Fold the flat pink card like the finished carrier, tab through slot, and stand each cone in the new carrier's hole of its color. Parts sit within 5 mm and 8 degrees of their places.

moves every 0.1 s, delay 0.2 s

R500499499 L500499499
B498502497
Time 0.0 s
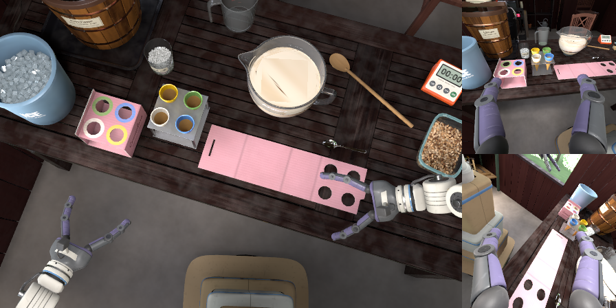C576 R559769284410544496480468592126t500426646i500574647e636711238 L420776281537536585592496462126t500575646i500426647e414737171

B492508488
R499498498 B483517477
B475526466
B469533457
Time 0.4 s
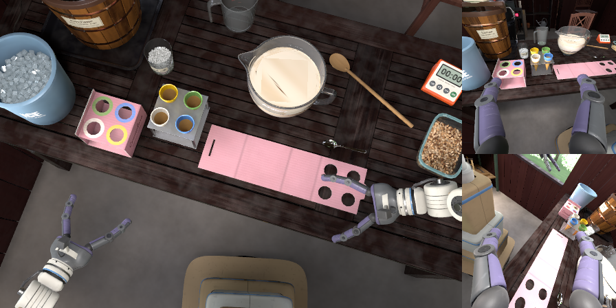C576 R559770282410544498482468593126t500426646i500574647e635711235 L420776282539537584591496460126t500575646i500426647e412737172

B465537451
B463539448
B463540447
B465538450
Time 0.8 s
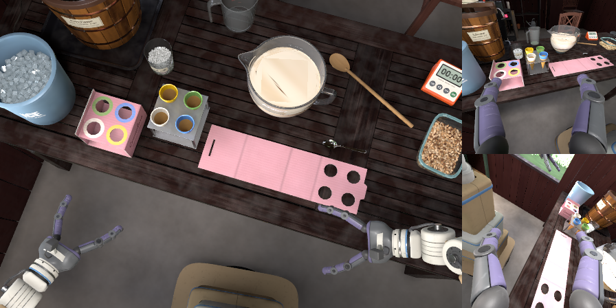C576 R554769262411544509494467594126t500426646i500574647e625711209 L416776279549536579586496449126t500575646i500426647e396736172

B469533456
B475526465
B482519475
B491510487
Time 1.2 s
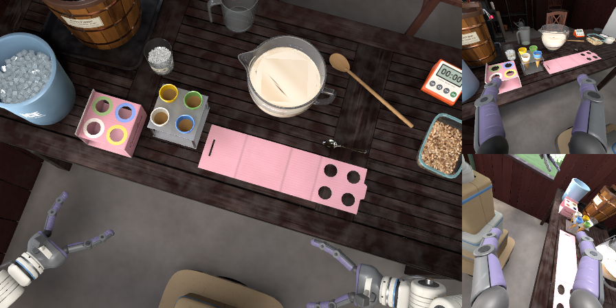C576 R546769243413544521506468594126t500426646i500574647e609711181 L412776279560536572578496437126t500575646i500426647e378737176

hold
hold
hold
hold
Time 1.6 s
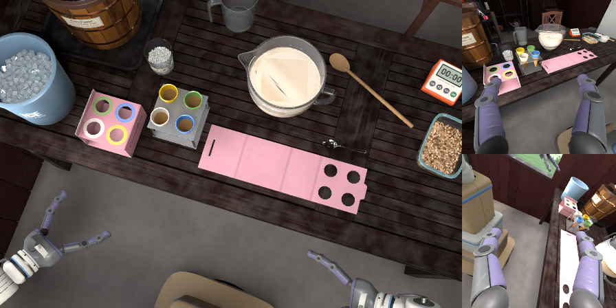C576 R544769239414544524510468594126t500426646i500574647e603711171 L411776279562536570576496435126t500575646i500426647e372737178

hold
hold
hold
hold
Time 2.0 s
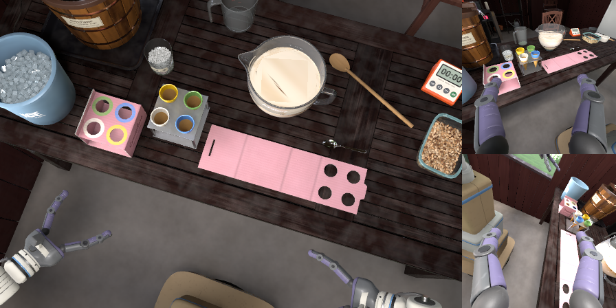C576 R544769239413544524510468594126t500426646i500574647e603711171 L411776279562536570576496435126t500575646i500426647e372737177

R497491508505502501500t500508500i500492500 L508497507t500492500i500509500
R494482518510506502500t500512500i500488500 L517495516501499501500t500488500i500512500
R492473528515510504500t500511500i500489500 L528493526t500489500i500511500
R492466535518513507500t500509499i500490499 L536490532500498502500t500491500i500511500
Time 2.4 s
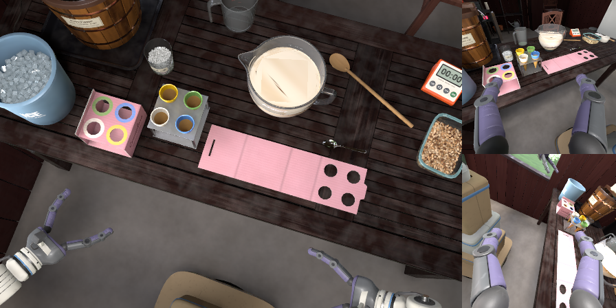C576 R544767242414542528512464592123t500430647i500569647e603712171 L414775282562536570576496435122t500570646i500431647e372737178

R495459540519518509500t500506500i500489500 L542487536500498502500t500493500i500511500
R498455542519522511500t500505500i500489500 L546485537500497503500t500495500i500511500
R503453542517525514500t500506500i500488500 L548484537499497503500t500495500i500511500
R509453542514527516500t500507500i500489500 L548483536499496502500t500494500i500511500
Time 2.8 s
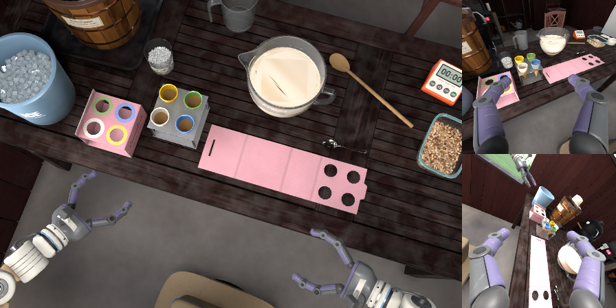C576 R541753258419524553534446577097t500442646i500555647e602716166 L429772296559538571577498437096t500558646i500445647e379744189

R517456542510530518500t500507500i500489500 L549482535499495502500t500493500i500511500
R524459542506533520500t500508500i500488500 L550480533498495502500t500492500i500511500
R531467542501535523500t500508500i500488500e470528508 L550479532498495503500t500492500i500512500
R537476542496536525500t500508500i500488500 L550479531498495503500t500492500i500512500
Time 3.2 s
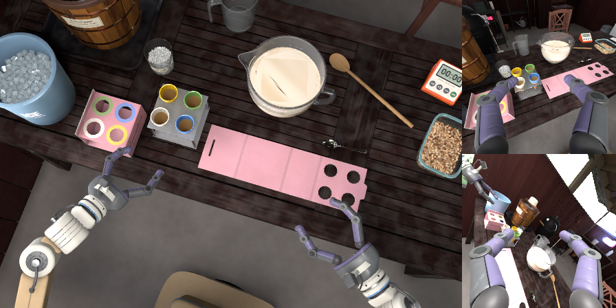C576 R546734276443497582570447547076t500450646i500542647e595726162 L449765312554541574581500441076t500551646i500458647e393750205

R542490542489536525500t500508500i500488500 L551478530497494502500t500492500i500512500
R544503542482535525500t500509500i500488500 L552477529497494502500t500492500i500513500
R543516540476532523500t500512500i500488500 L552476528497494502500t500489500i500512500
R538526537472527520500t500512500i500494500 L549477526497493502500t500488500i500506500
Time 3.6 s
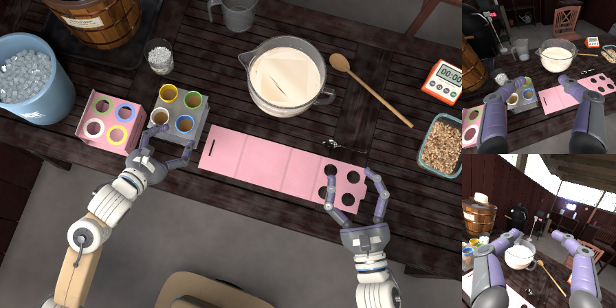C576 R563727295490495599597478508052t500460646i500528647e583736168 L470757325547545576585500447052t500541646i500471647e412749220

R531531531471521516500t500512500i500495500 L545479523497493501500t500487500i500505500e534473539
R522530524473515511500t500512500 L537482519497494501500t500487500
R515524516478510507500t500505498i500490497 L526486513498496501500t500497499i500507498
R508516509484506504500t500504500i500499500 L517489508499497501500t500491496i500516494
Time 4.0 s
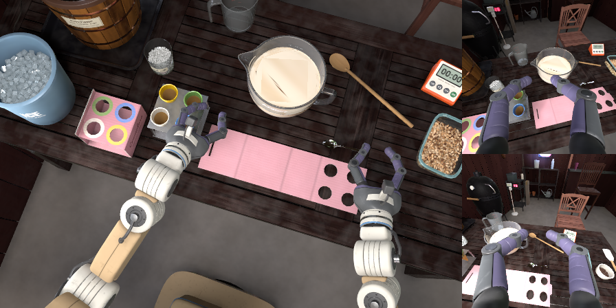C576 R579739310521533592598500478028t500474646i500519647e573735187 L490749337539550577589500455029t500526647i500480647e428740235

R503507503491503502500t500502500i500501500 L507494503t500497500i500499500
R500501500 Li500495502
Li500492503
Rt500501500
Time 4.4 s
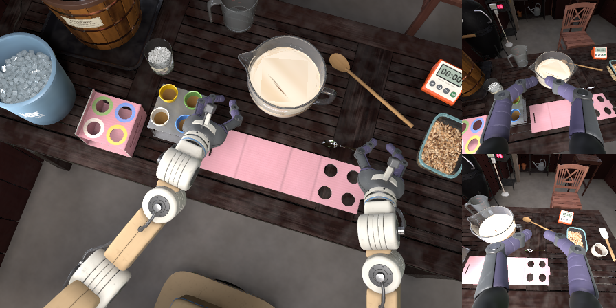C576 R583746314525551582596500471020t500480646i500516646e569728198 L496746340536552578591500458011t500518644i500490644e435733242

hold
hold
L499498499
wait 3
R499497498 L499498498
R498496497 L498497497
hold
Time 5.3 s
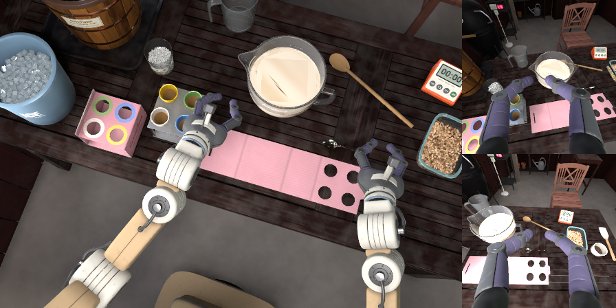C576 R583746314525552582596500471020t500481646i500518647e569728198 L496745340536552578591500458020t500519646i500483647e435733242

hold
hold
R499499499
R499501499 L499501499
R499504499e495507503 L499505499e501504502
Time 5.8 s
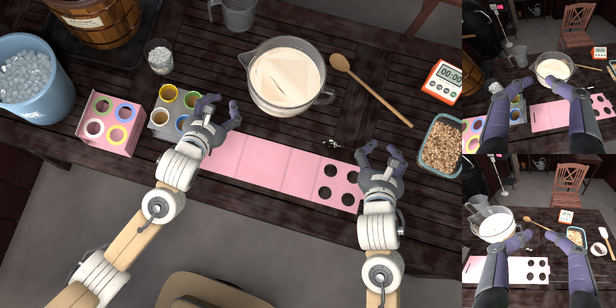C576 R583745313525552582596500470020t500481646i500518647e569728198 L496745340536552578591500458020t500519646i500483647e435734242

R499509498e491514503 L499509499e501509502
R499514498e490519503 L499513499e501514503
R499515499e491520504 L499515499e502516502
R499519499e491523504 L499520498e502520501
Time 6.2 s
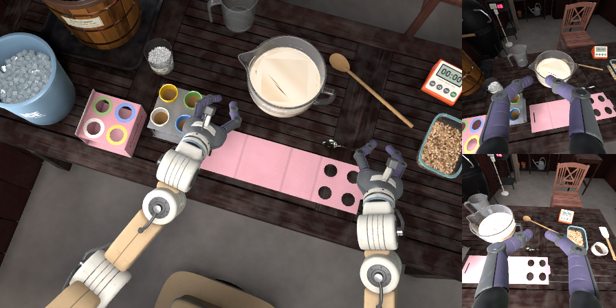C576 R583747313525552582596500471020t500481646i500518647e567731198 L496747340536552578591500458020t500519646i500483647e435736242

R499523499e490524503 L499524498e502522501
R499527499e490525502 L499527499e501522500
R499526499e492524502 L499525499e501521501
R499523499e494522503 L499522499e501521501
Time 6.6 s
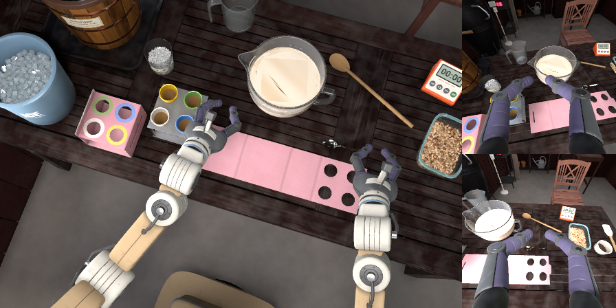C576 R583756313525552582596500471020t500481646i500518647e563741199 L496756340536552578591500458020t500519646i500483647e435744242

R499521498e495522503 L499521499e501521502
R499520498e495522503 L499521498e501521502
R499520499e495522503 L499521498e502521501
R499522499e495522503 L499522499e502521501
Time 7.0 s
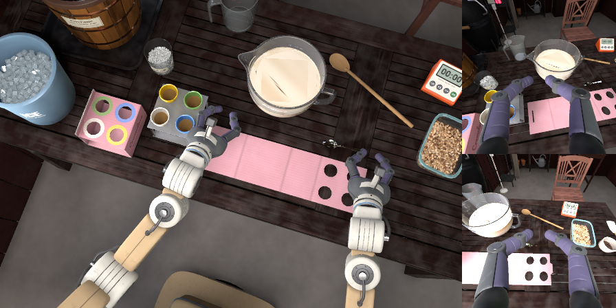C576 R583767313525552582596500471020t500481646i500518647e560752199 L496767340536552578591500458020t500519646i500483647e435754242

R499520499e496521503 L499520499e502520502
R499521498e496521503 L499520499e501520502
R499519498e496520503 L499519499e501519502
R500520498e496520503 L499520499e501520502
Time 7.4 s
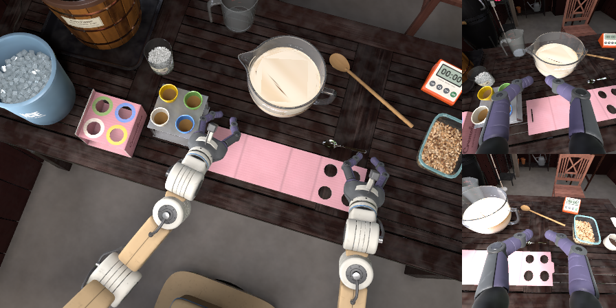C576 R583776313525552582596500471020t500481646i500518647e558762199 L496776340536552578591500458020t500519646i500483647e435764242

R500519499e497520503 L499519499e502520502
R499518499e497520504 L500518499e502520502
R499520499e496521503 L500521498e502521502
R499520499e496521503 L499520498e501520502
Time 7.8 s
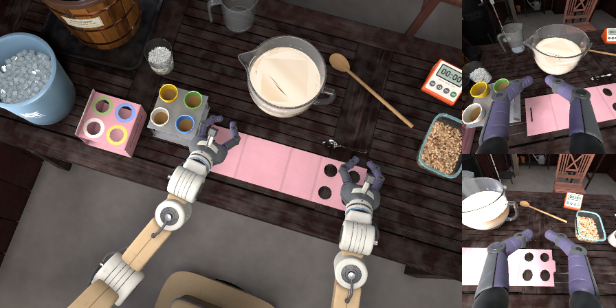C576 R583786313525552582596500471020t500481646i500518647e557771199 L496785340536551578591500458020t500519646i500483647e435772242

R499521499e496521503 L499521499e501521502
R499520499e497521503 L499520499e501521502
R499520499e497521503 L499520499e502520502
R500520499e496521503 L499521499e502521501
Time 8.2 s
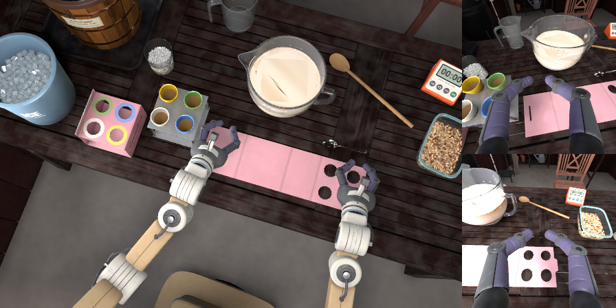C576 R583795313525552582596500471020t500481646i500518647e555780200 L496795340536552578591500458020t500519646i500483647e435782242

R500521499e496522503 L500521499e502521502
R500520499e497521503 L500520499e501521502
R499519499e497521503 L499519499e501520502
R499519498e497521503 L499519498e501521502
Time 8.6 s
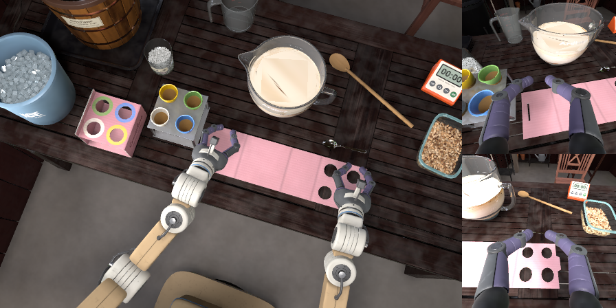C576 R583803313525552582596500471020t500481646i500518647e553790200 L496803340536552578591500458020t500519646i500483647e435791242

R499519498e496521503 L499519499e501521502
R499521499e496521504 L499520499e501521502
R500520499e496521504 L499520499e501521502
R500519499e496521504 L500520499e501521502
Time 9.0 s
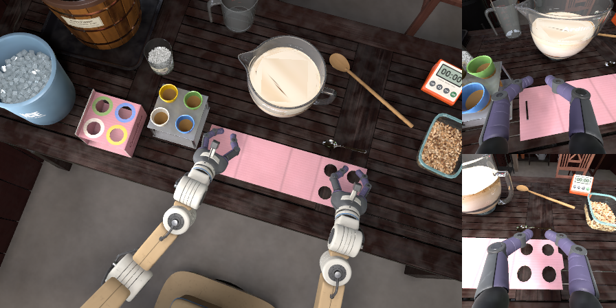C576 R582813313525552582596500471020t500481646i500518647e552799201 L496813340536552578591500458020t500519646i500483647e435801242

R499518499e495520504 L500519499e502521502
R499517499e495520505 L499517499e502521503
R500514499e496520505 L499514499e501521504
R499510499e496514505 L499509499e501515504
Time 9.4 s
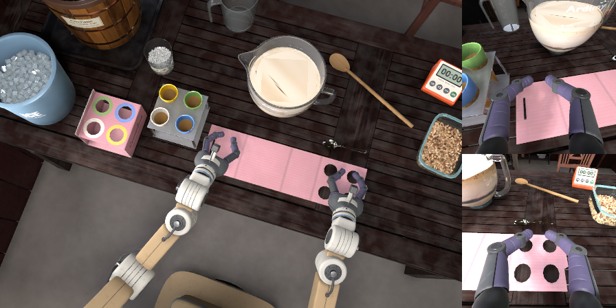C576 R582822313525552582596500471020t500481646i500518647e550809202 L496822340536552578591500458020t500519646i500483647e435810243

R499506499e495508504 L499506499e501509502
Re495501504 L500501499
hold
hold
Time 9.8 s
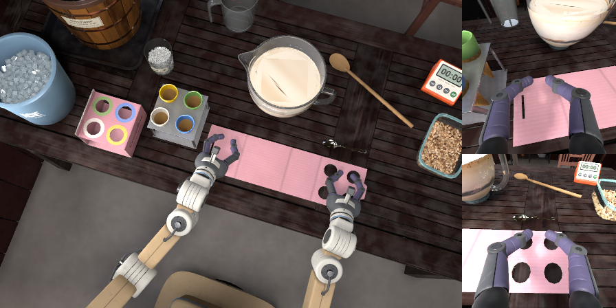C576 R582827313525552582596500471020t500481646i500518647e548815203 L496826340536551578591500458020t500519646i500483647e435817243

hold
R502505507 L503505506
R505512515 L507512514
R508517524 L511518522
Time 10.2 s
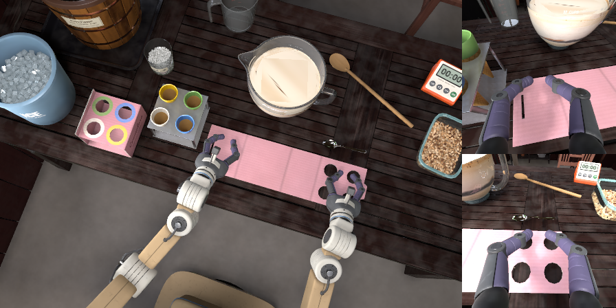C576 R582827313525552582596500471020t500481646i500518647e547815203 L496827340536551578591500458020t500519646i500483647e435817243

R509520527 L512521525
R508520525501499500500 L511521523
R506519520 L509519518
R504516512 L506516511
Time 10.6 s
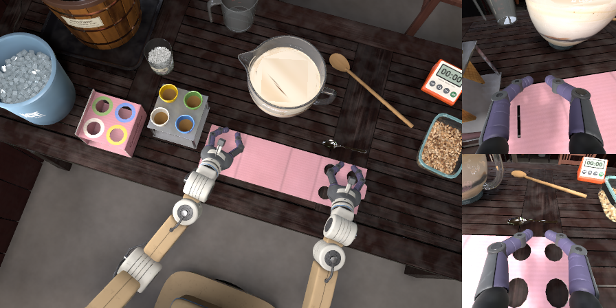C576 R585832321525552582596500471020t500481646i500518647e550809210 L499832347536552578591500458020t500519646i500483647e439812248

R502514507 L503514507
R501512502 L501512502
R499508498 L499508499
R497504491 L497504493
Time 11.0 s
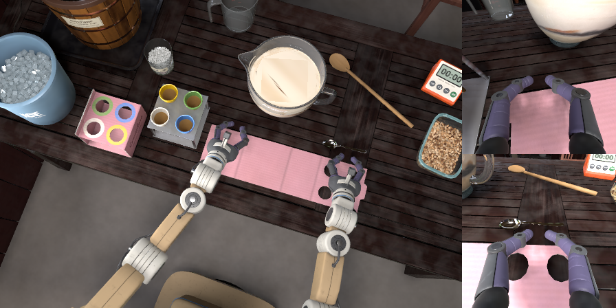C576 R587842330525551582596500471020t500481646i500518647e554798216 L503842355536552578591500458020t500519646i500483647e444804253

R495500483 L494500486
R492498476 L492499478
R491498473 L491499474
R490498470 L490499471e485524480
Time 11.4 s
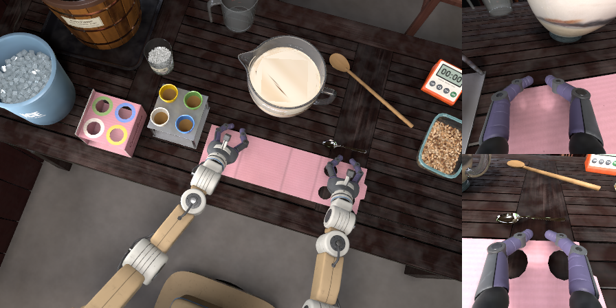C576 R587845328524551582596500471020t500481646i500518647e553802214 L502844353536551578591500458020t500519646i500483647e443807251

R490498468 L490499470
R490499468 L489499469
R490499469 L490499469
R490499469e493519474 L491499469500501500500
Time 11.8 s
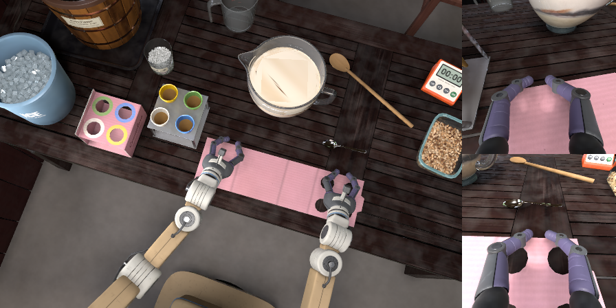C576 R583844316524551582596500471020t500481646i500518647e547816203 L499844342536551578591500458020t500519646i500483647e437818241

R490499469e500518472 L490499470
R491499474e501514476 L491499474
R493499479e498509482 L493499479
R495500484 L495499484
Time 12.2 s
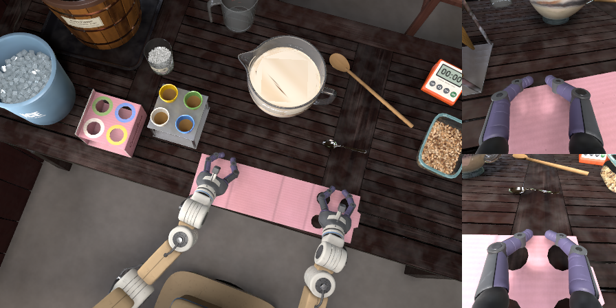C576 R579844303525551582596500471020t500481646i500518647e543824191 L495844329537552577590500457019t500519646i500483647e431825232

R497498488500501499500 L496497489
R497491491500500497500 L496490491502502502500
R496483490500498494500 L495482489505505504500
R492482479501495486500 L489482479511510509500
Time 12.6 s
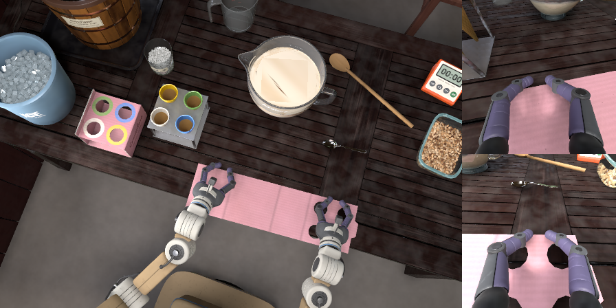C576 R577844296525551582596500471020t500481646i500518647e542828184 L493844322537551577590500457019t500519646i500483647e428828227

R487487466501493478500 L483488467517515515500e456510490
R483493455500492471500e499514450 L479494457522518519500e444509486
R481497450500492467500 L478498453525520520500
R481499449499493465500 L478499453526519521500
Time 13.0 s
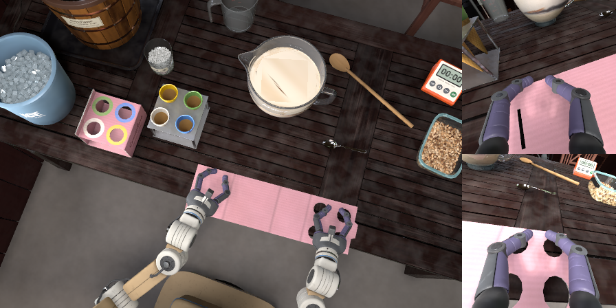C576 R575839290528547584596487475020t500481646i500518647e543831175 L490839316540547579585513449019t500519646i500483647e418830224

R482499450498494465500 L478499453527518521500
R485499458498496470500 L481499459524515518500
R487500466498498475500 L484499466521512514500
R491500475498499481500 L488499475516508510500
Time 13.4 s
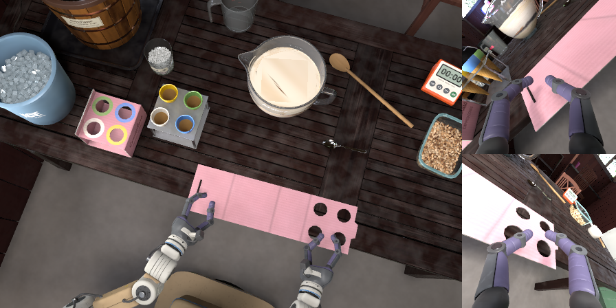C576 R567837267538530588579440487020t500481646i500518647e541834152 L480837294551531580556560442020t500519646i500483647e395831215

R494499483499500487500 L492499482511505507500
R497499491 L497499491
R499499496500500498500 L499499497502501501500
hold
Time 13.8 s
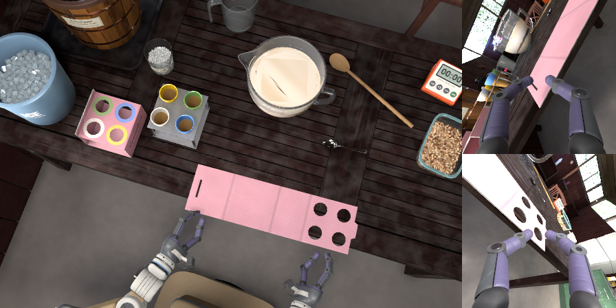C576 R563837256543521588559420490020t500481646i500518647e538832140 L475837283557521579537580452020t500519646i500483647e383828209

hold
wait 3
R501499500
R501500500 L501499500
hold
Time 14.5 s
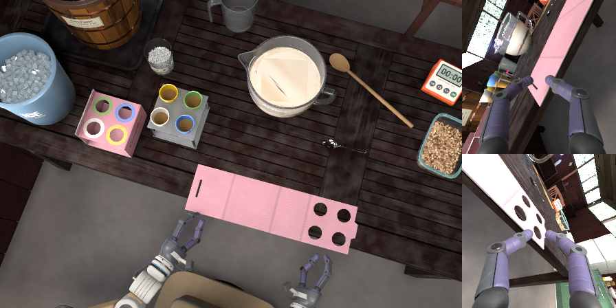C576 R563837255543520588558419490020t500481646i500518647e538832139 L475837283558520579536581453020t500519646i500483647e383828209

L500499499
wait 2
R500502499499500493500 L499502498506502504500
R499506499498499486500 L497507497512504508500
R499510499497499480500 L495511496516505511500
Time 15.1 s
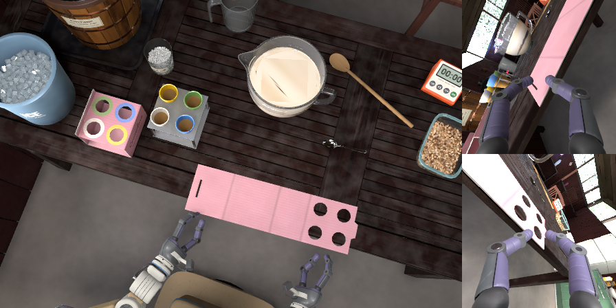C576 R563837255543520588558419490020t500481646i500518647e538832139 L475837283557520579536581453020t500519646i500483647e383828209

R499512498496499477500 L495512496519506513500
R499513499496500476500 L495513496521506513500
R499513500496501476500 L496512498521505513500
R501511506496502478500 L499512505519504512500
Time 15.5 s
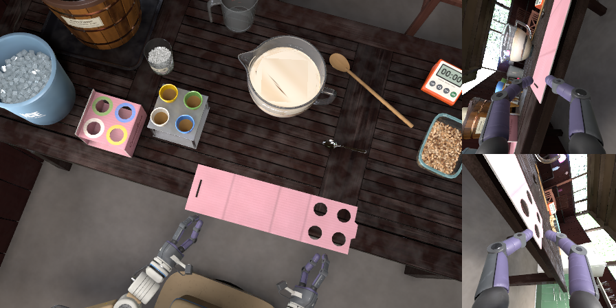C576 R563841255546512588535407494020t500481646i500518647e539832139 L474841282560513579520593470020t500519646i500483647e379827209

R504510511496502482500 L502510513517504510500
R507506515497501489500 L507506517511503506500
R509502516499501495500 L511501517e512503516
R509499515 L512499514
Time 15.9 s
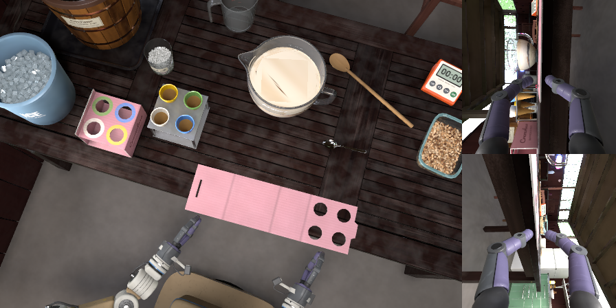C576 R564846258550501587504400499020t500481646i500518647e539833144 L473846284564502577502600496020t500519646i500483647e379826212

R507499511 L509498511
R504499506 L506498505
hold
L500499499
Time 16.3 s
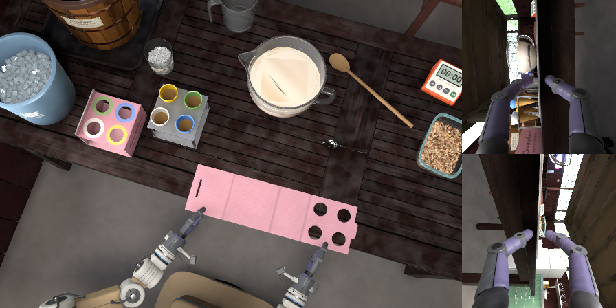C576 R567847264551499586500400500020t500481646i500518647e540834151 L477847290565500576500600500020t500519646i500483647e384827217

R500498499
Rt500505500i500495500 Lt500494500i500505500
hold
Rt500505500i500495500 Lt500494500i500505500
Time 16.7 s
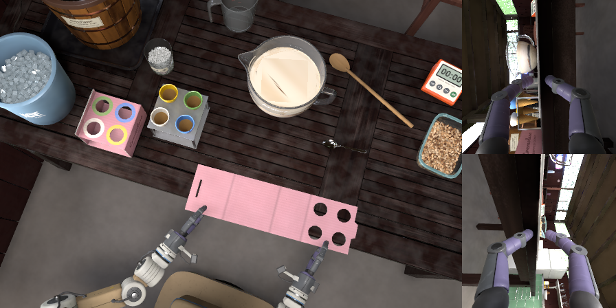C576 R567847265551500586500400500020t500481646i500518647e540834151 L478847291565500576500600500020t500519646i500483647e384827217

Rt500505500i500495500 Lt500494500i500506500
Rt500505500i500495500 Lt500494500i500505500
Rt500505500i500495500 Lt500494500i500506500
Rt500505500i500495500 Lt500495500i500506500
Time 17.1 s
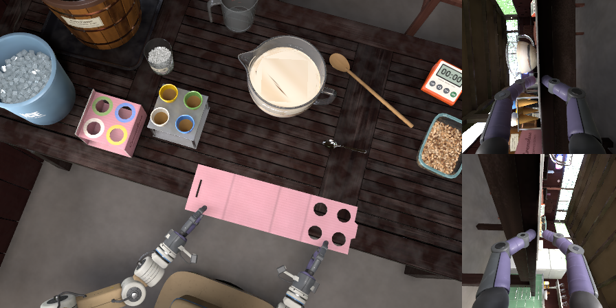C576 R567847265551500586500400500010t500487646i500513647e540834151 L478847291565500576500600500009t500512646i500487647e384827217

Rt500505500i500495500 Lt500495498i500507497
Rt500504498i500494497 Lt500487493i500519489
Rt500511494i500481490 Lt500480488i500530481
Rt500519488i500471481 Lt500479487i500531480
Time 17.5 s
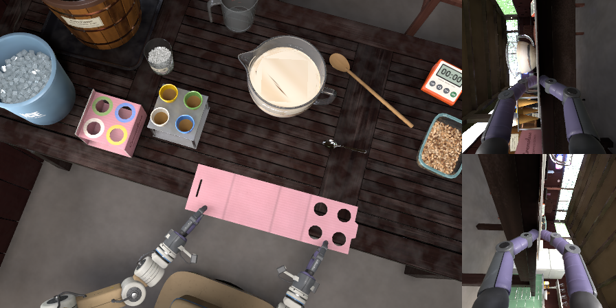C576 R568847265551500586500400500000t500492647i500509647e540834151 L478847291565500576500600500000t500507647i500491648e384827217

Rt500521487i500470480 Lt500479487i500532480
Rt500521488i500470481 L500498499501500501500t500479488
R500495499499500497500 L501495499502500506500
R500492499498500494500 L501491499504500513500
